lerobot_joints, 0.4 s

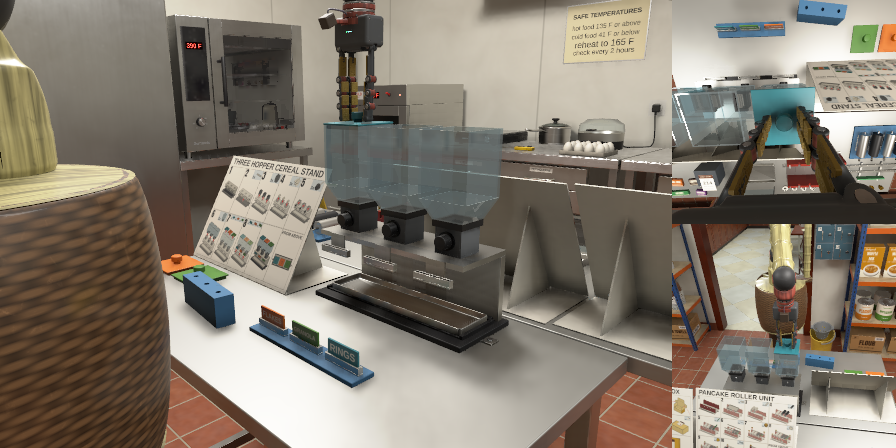R joints 4 28 31 58 1 64 10, 737 -44 397, -1 1 -100, 25 97 1, 42. Torso joints 394. Base. Camera -208 -598 435, 81 53 -24, 54 -84 -2
{"j1.pos": 3.9, "j2.pos": 27.5, "j3.pos": 30.8, "j4.pos": 58.2, "j5.pos": 0.7, "j6.pos": 64.1, "j7.pos": 10.1, "grip.pos": 32, "t1.pos": 394.3, "forward.pos": 0.0, "left.pos": 0.0, "turn_left.pos": 0.0}

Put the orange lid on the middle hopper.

{"j1.pos": 3.3, "j2.pos": 26.1, "j3.pos": 29.7, "j4.pos": 58.3, "j5.pos": 0.4, "j6.pos": 66.0, "j7.pos": 9.8, "grip.pos": 32, "t1.pos": 394.3, "forward.pos": 0.0, "left.pos": -0.1, "turn_left.pos": 0.0}
